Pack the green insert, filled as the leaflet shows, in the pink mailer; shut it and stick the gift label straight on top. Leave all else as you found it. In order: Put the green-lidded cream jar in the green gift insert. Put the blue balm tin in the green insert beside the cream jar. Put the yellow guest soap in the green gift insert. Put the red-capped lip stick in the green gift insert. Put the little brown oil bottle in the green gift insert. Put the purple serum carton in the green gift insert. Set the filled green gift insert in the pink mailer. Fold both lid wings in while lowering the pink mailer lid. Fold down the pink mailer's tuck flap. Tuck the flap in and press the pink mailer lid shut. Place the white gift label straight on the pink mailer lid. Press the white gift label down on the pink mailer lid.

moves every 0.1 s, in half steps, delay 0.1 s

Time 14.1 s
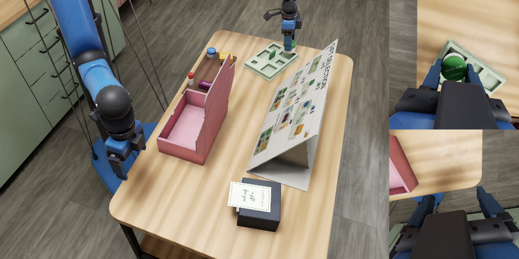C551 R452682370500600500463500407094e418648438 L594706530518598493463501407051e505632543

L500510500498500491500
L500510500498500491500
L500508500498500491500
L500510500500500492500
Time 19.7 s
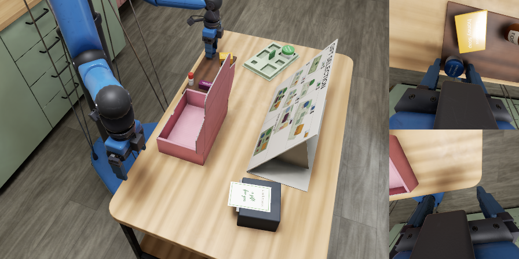C551 R452682370500600500463500407094e418648438 L512714532500600500463500407056e435647554

L500500500500500500460
L500500500500500500460
L500500500500500500460
L500498500500500500460
L500498500500500500490
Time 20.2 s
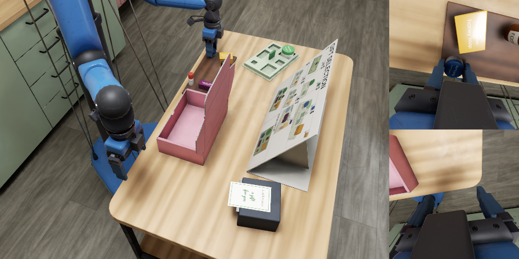C551 R452682370500600500463500407094e418648438 L512714532500600500463500407039e435647554

L500500500500500500490
L500496500500500500490
L500470500
L506442502
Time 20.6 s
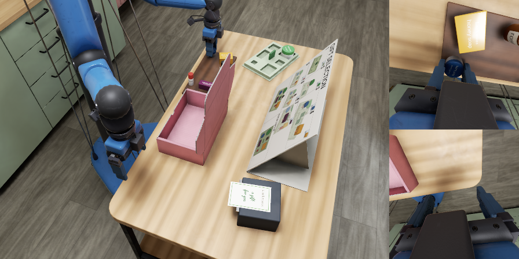C551 R452682370500600500463500407094e418648438 L512713532500600500463500407039e435647554

L526428503
L552426507
L580450511
L598478514
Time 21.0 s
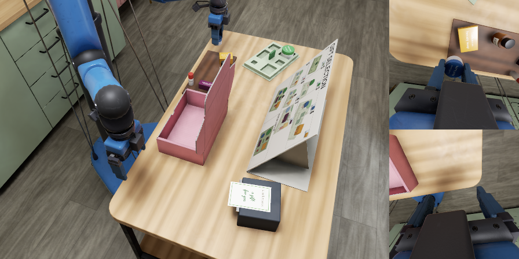C551 R451682370500600500463500407094e418648438 L520698533501600500463500407039e441648552

L606492514
L606494514
L604494516
L604494516
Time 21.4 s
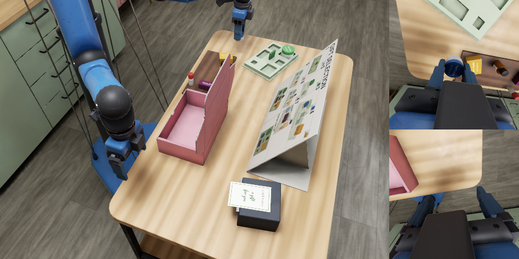C551 R452682370500600500463500407094e418648438 L543696536499600500463500407039e462649548

L604492514
L604494514
L604500514
L598510514
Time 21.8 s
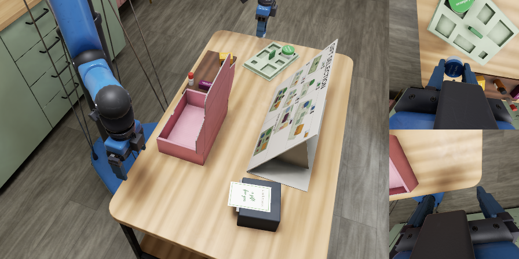C551 R451682370500600500463500407094e418648438 L567695540499600500463500407039e485643546

L576538512
L548566506
L522566502
L506550502
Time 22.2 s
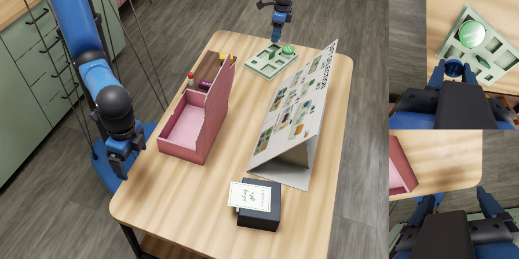C551 R452682370500600500463500407094e418648438 L582706542499600500463500407039e502635546

L498526499
hold
hold
L498502499
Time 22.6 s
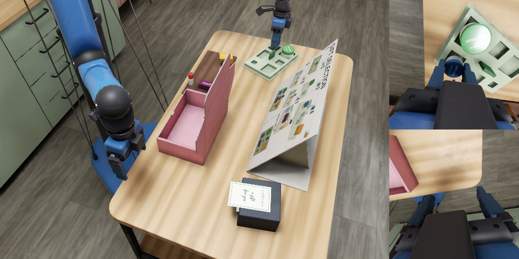C551 R452682370500600500463500407094e418648438 L582710542500600500463500407039e504633546

L498502499501500498500
L500504500499500489500
L501506498496500478500
L498508499496500478500
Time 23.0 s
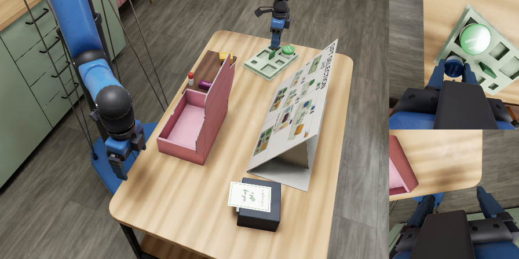C551 R452682370500600500463500407094e418648438 L582711542506600500463502407039e502635546

L498508499498500487500
L498508501
L495506503
L495504503502500507500
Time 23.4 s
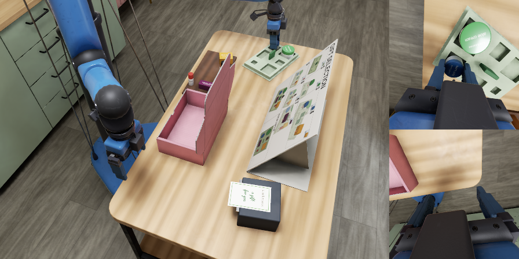C551 R451682370500600500463500407094e418648438 L581713542514599498463503407039e495639547

L498502501503500518500
L502502499503500524500
L502504499503500520500
L500506500
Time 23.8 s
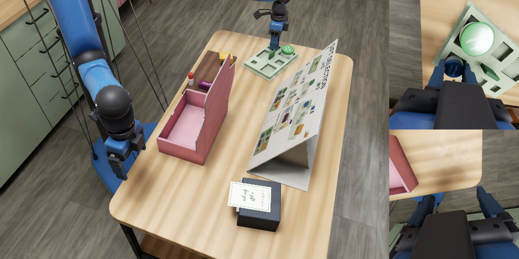C551 R452682370500600500463500407094e418648438 L581714542502600500463501407039e502635546

L498510499
L498508499
hold
hold
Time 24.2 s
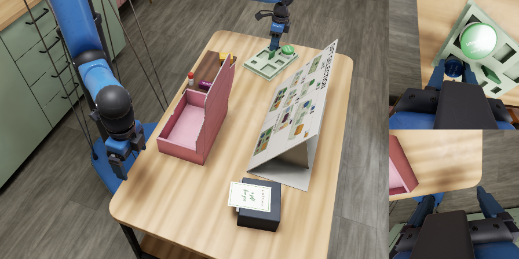C551 R452682370500600500463500407094e418648438 L581716542500600500463500407039e505632546

hold
L500500500500500500521
hold
hold
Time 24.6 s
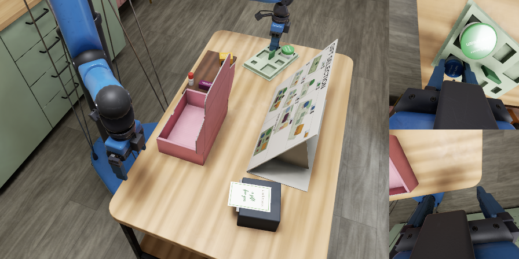C551 R452682370500600500463500407094e418648438 L581716542500600500463500407039e505633546

hold
hold
hold
L500496500
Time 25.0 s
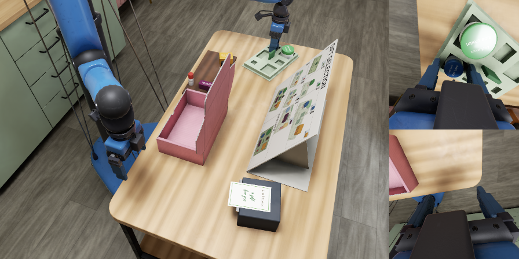C551 R452682370500600500463500407094e418648438 L581716542500600500463500407060e505633546

L500472500
L494444498
L473430492500496500500
L451432484500490500500
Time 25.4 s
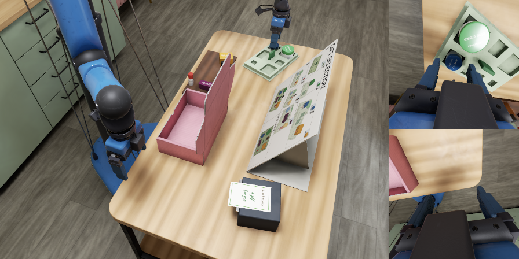C551 R452682370500600500463500407094e418648438 L580708541500600500463500407060e502634546

L426454474500486500500
L410480467499484502500
L402496465499482502500
L402498465499480502500
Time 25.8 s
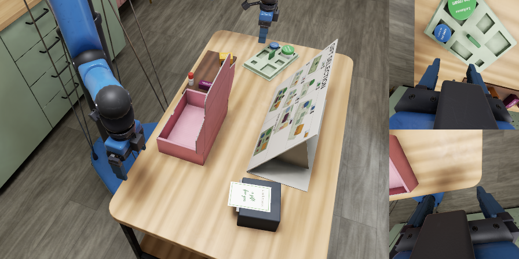C551 R451682370500600500463500407094e418648438 L563699535500600500474500404060e486643545

L402498465499482502500
L404498466500482500500
L402498465500482500500
L405500468499482502500
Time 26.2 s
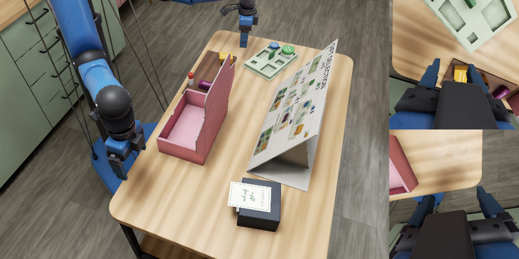C551 R452682370500600500463500407094e418648438 L542699528501600501488501401060e467648546

L424508474499486502500
L447518480498490501500
L472516490
hold
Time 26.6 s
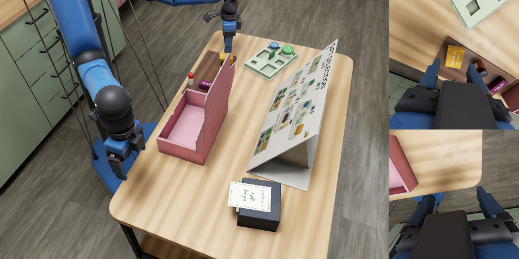C551 R451682370500600500463500407094e418648438 L527701523500600500497500400060e453649549

L500500500500500500500
hold
L498502499
L498516499
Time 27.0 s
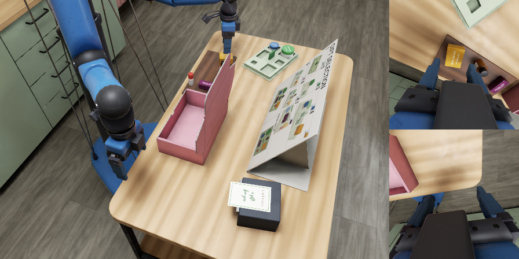C551 R452682370500600500463500407094e418648438 L527701523500600500497500400060e452649549

L500532500
L500540500
L502540501
L500538500
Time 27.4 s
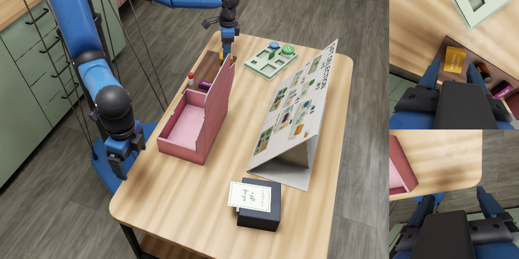C551 R451682370500600500463500407094e418648438 L527708522500600500497500400060e452649549

L500532500
L500518500
L500506500
hold
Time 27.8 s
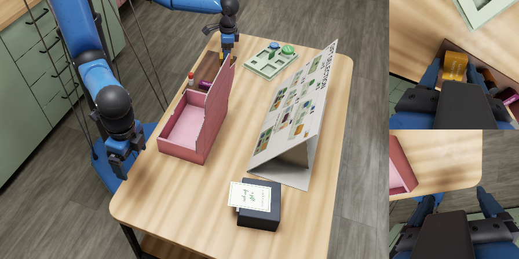C551 R452682370500600500463500407094e418648438 L527714523500600500497500400060e452649549

hold
L500498500500500500460
L500500500500500500460
L500500500500500500460
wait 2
L500500500500500500460
